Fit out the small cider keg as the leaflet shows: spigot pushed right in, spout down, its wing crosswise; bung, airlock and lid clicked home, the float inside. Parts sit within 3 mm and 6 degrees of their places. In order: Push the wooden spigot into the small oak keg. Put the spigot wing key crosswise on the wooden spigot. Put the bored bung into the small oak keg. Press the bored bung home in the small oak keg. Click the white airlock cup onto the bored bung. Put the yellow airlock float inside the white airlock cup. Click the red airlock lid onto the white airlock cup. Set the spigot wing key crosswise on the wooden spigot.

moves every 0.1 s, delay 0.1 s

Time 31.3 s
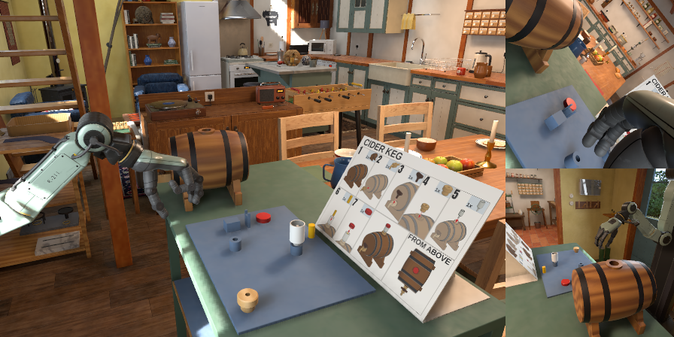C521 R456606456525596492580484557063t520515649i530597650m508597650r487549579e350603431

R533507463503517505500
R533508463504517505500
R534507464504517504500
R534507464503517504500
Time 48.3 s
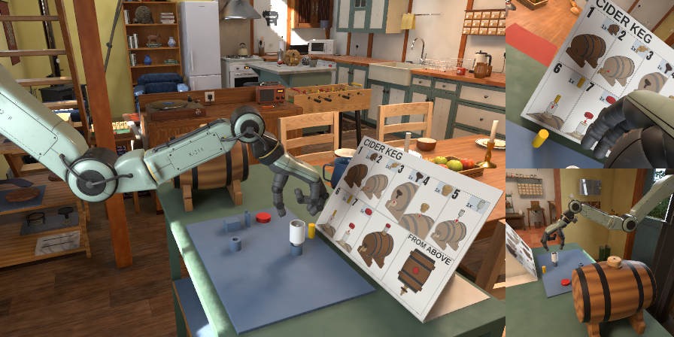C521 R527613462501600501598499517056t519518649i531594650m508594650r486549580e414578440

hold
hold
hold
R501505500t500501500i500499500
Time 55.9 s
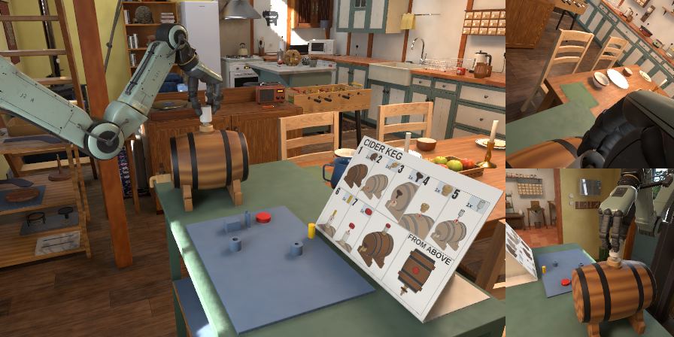C521 R460568555499600502567499574027t519532648i531578650m507579650r486551568e400570484

R500506500
R500508500
R500510500
R500512500
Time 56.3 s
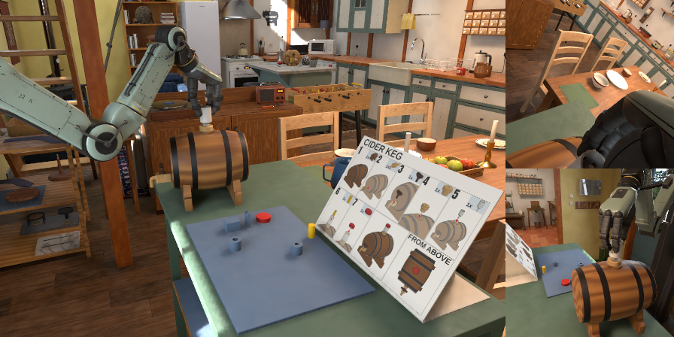C521 R460568555500600503567498574027t519533648i531578650m507579650r486551568e400571483

R501514500
R501516500
R501518500
R501520501
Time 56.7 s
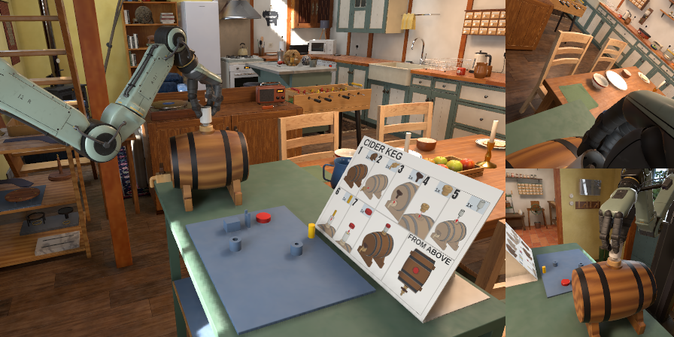C521 R460568555501600504567497574027t519533648i531578650m507579650r486551568e399571483

R502502502500500500500
R501502501499500501500
hold
hold
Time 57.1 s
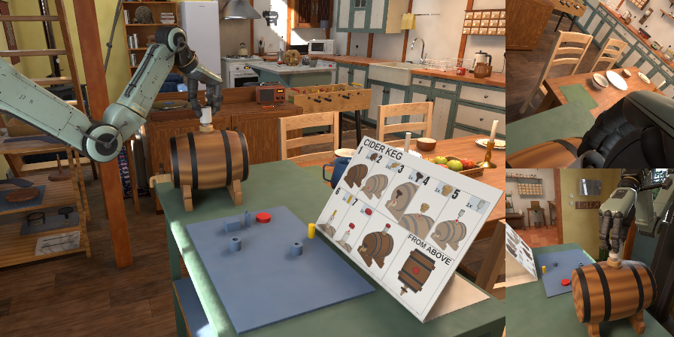C521 R460568555500600503567497574027t519532648i531577650m507578650r486551568e400571483

R501503501
R501503501
R500503500
R500499500499500500500
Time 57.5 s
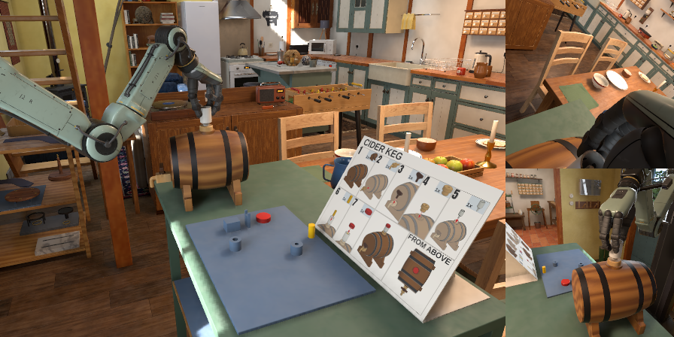C521 R460568555500600503567497574027t519532648i531578650m507578650r486551568e400571483

R500496500
R500495500
hold
hold
R499499499
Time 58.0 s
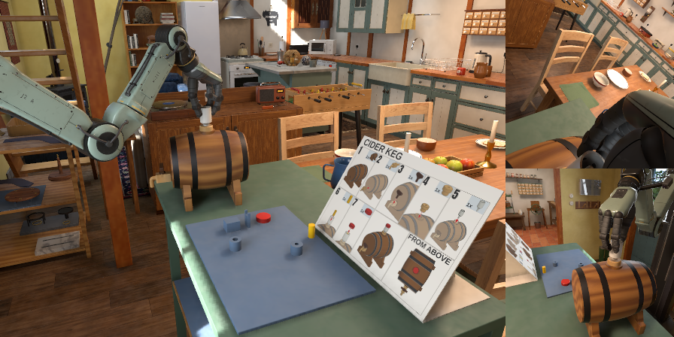C521 R460568555500600502567498574027t519532648i531578650m507578650r486551568e400571484

hold
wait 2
R500499499500500500500
hold
hold
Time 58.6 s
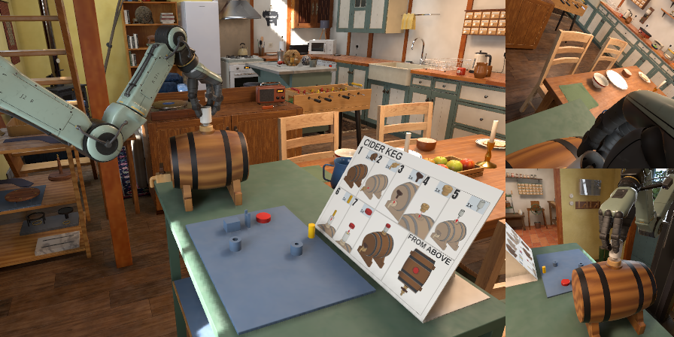C521 R460568555500600503567498574028t520531649i531578650m507579650r486551568e400571483

hold
Rt503529491i498486496m500487495
Rt501510498i499495499m500495499
Rt500499500i500501500m500501500
R499500500
Ri500501500
Rt500500499m500501500
Rt500498500i500502500m500502500
Rt500494500i499507500m500507500r500499503
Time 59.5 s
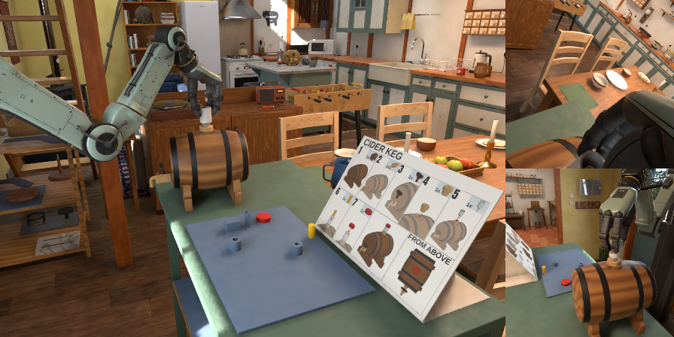C521 R460568555500600503567498574033t519529648i531580651m507581650r486551568e400571483

Rt500493500i499510499m501510499r500498507
Rt500496500i500507499m501507499r500497508
Ri500502500m501502500r500498507
Rm500499500r500499505
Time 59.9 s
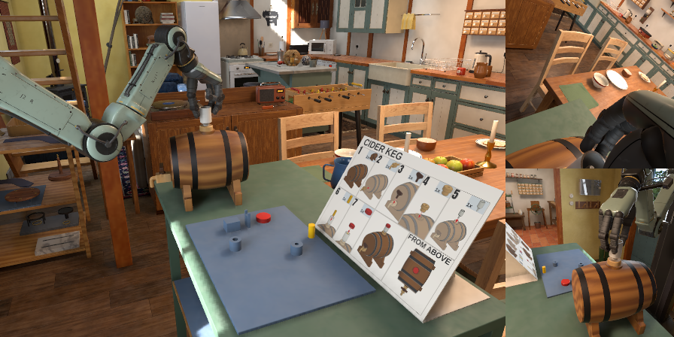C521 R459568555500600503567498574048t519523648i531589650m508590649r486548575e400571483

hold
Rm500499500r500500502
hold
hold
R501483500t500503500i500496500m500497500
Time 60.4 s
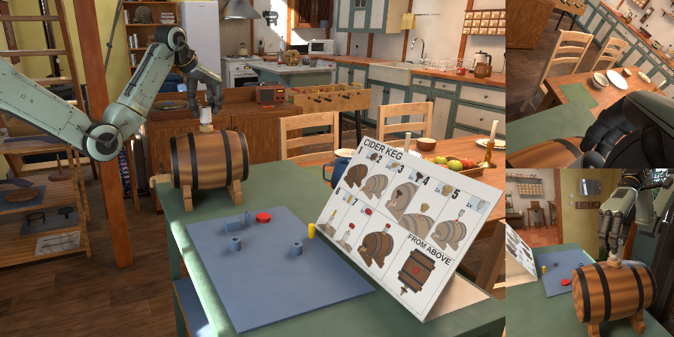C521 R459568555500600503567498574046t519523648i530589650m508589650r486548579e400571483

R502468499t500505500m500495500
R509472492500503501500t500501500i500498500m500499500
R517488484499507501500t501509499i500495499m500496499r500501499
R524509478499510500500t500500501i500499500m500499500r500501500
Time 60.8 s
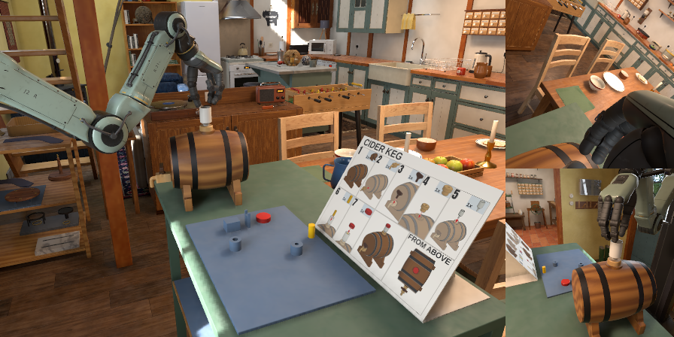C521 R462558553500600503569498572040t519526648i530585650m508586650r486548579e405565485

R529526474500512500500t500502500i500498500m500498500
R531533472500513500500t499498500i500502500m500501500r500500501
R532532471500514500500i500501500
R533531470500514500500t500499500
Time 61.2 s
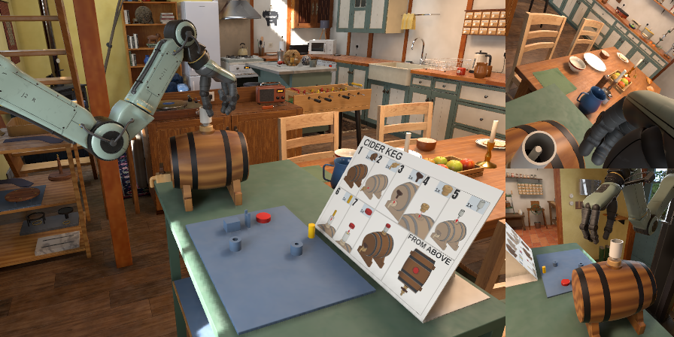C521 R475569541500600502582499558036t519529648i530583650m508584649r486549580e405571477

R533531470499514500500m500500501
R533529469499514499500
R533528469499515499500
R534527469500515499500
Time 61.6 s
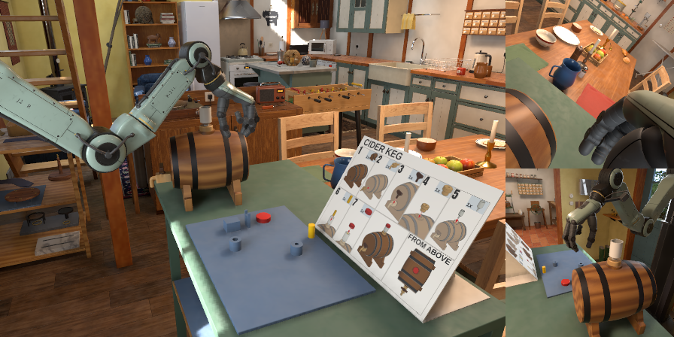C521 R490582527499600502592500539037t519528649i530584650m508585650r486549580e406575470

R535526468500515499500
R536525467499515500500
R536524467499515500500
R536522468500515499500
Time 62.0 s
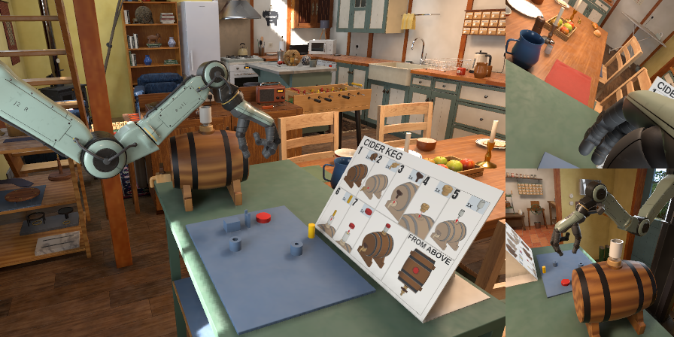C521 R505593513499600501599501517037t519528649i530584650m508584650r486549580e410574464

R536521468500516499500
R536521467499516499500
R537522467499516499500
R537521467499515499500
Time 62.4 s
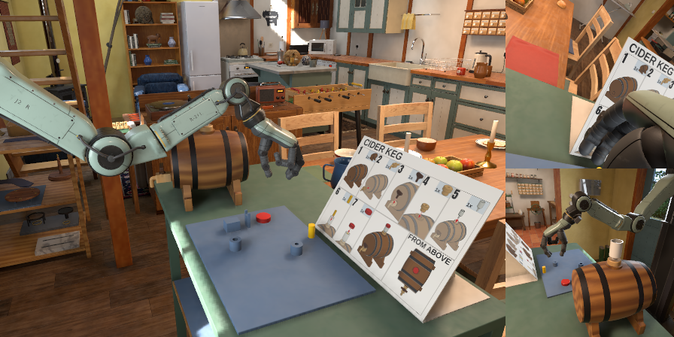C521 R521603498499600501600501493037t519528649i530584650m508584650r486549580e417569461

R536521468499515499500
R531523473500513499500
R524524478500511498500
R516525485499507498500
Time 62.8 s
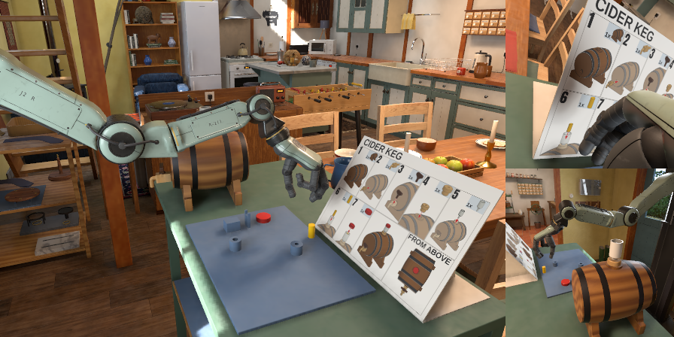C521 R535614485498600501596502472037t519528649i530584650m508584650r486549580e426560459

R509525493500504499500
R503518498
hold
R500500501
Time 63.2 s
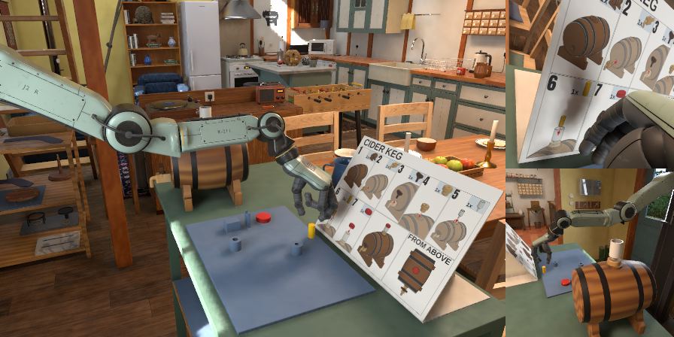C521 R539623481499600501594501467037t519528649i530584650m508584650r486549580e428557458

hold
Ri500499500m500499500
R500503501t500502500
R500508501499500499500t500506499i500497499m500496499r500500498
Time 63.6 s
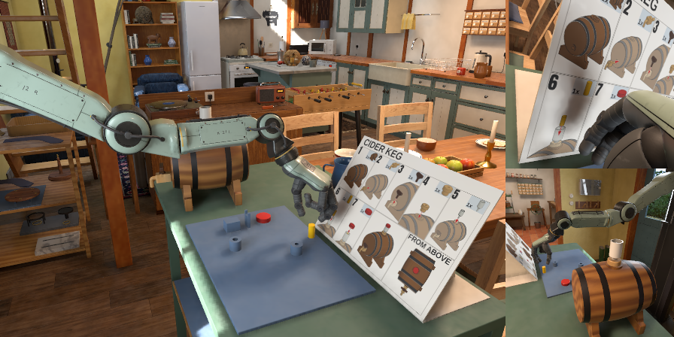C521 R539623482500600501594500467037t519528649i530584650m508584650r486549580e428557459

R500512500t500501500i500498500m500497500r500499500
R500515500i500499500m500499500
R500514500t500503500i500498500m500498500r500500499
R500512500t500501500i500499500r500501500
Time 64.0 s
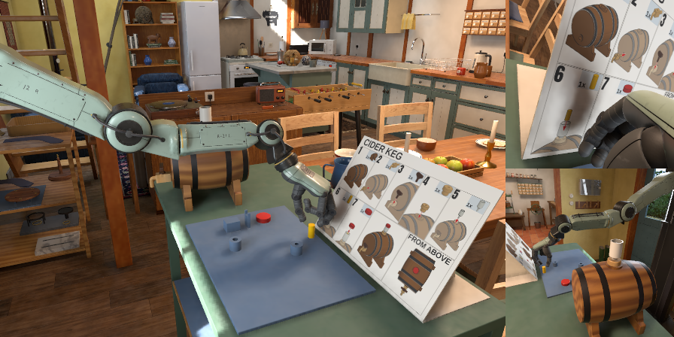C521 R539629482500600500594500467032t519530648i530582650m508581650r486548580e429555459

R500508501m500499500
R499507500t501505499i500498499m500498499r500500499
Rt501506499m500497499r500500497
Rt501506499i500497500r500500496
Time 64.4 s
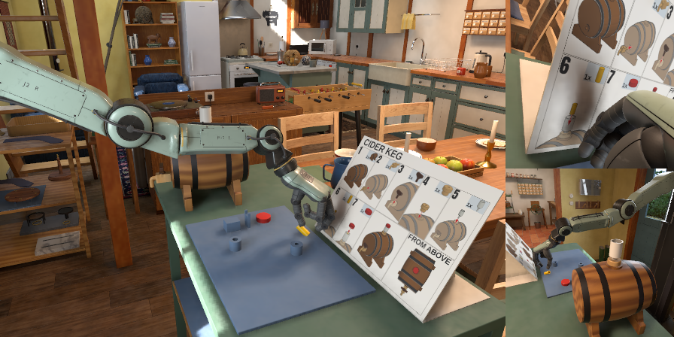C521 R539631482500600500594500467027t519533648i530579649m508579649r486549578e430555459

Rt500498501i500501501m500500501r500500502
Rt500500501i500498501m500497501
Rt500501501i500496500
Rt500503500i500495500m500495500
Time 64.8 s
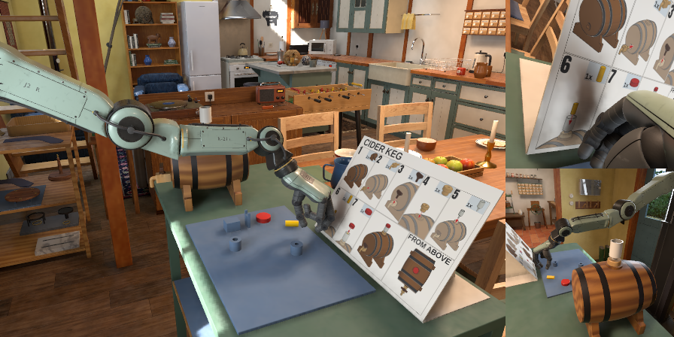C521 R539631482501600500594499467023t520535648i530578650m508576650r486549579e429555459

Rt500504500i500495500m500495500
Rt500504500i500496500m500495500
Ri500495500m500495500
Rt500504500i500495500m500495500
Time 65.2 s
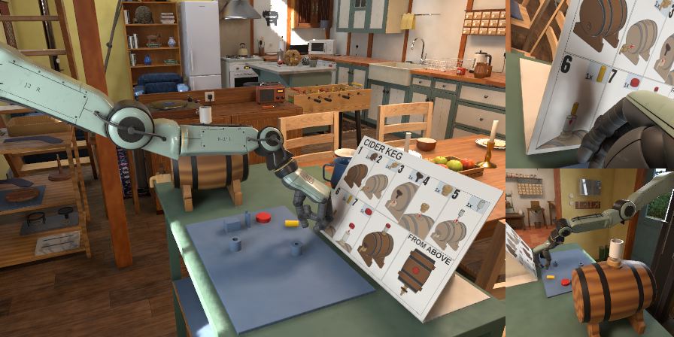C521 R539631482500600500594499467012t520540648i530572650m508570650r486549580e429555459

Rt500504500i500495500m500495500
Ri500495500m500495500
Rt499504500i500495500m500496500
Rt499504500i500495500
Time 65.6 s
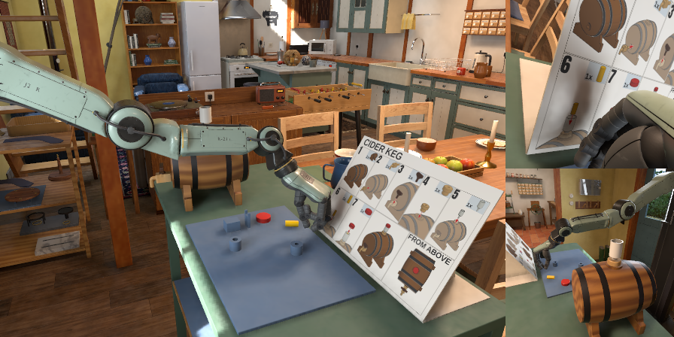C521 R539631482500600500594499467002t520544648i531566650m508564650r486549580e429555459

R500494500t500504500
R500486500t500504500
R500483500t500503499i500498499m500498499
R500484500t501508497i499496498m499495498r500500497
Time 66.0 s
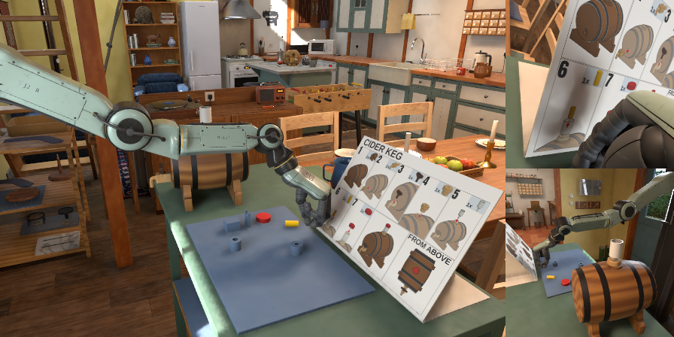C521 R539627482501600500594499467000t519548649i531562650m508562650r486549580e428557459

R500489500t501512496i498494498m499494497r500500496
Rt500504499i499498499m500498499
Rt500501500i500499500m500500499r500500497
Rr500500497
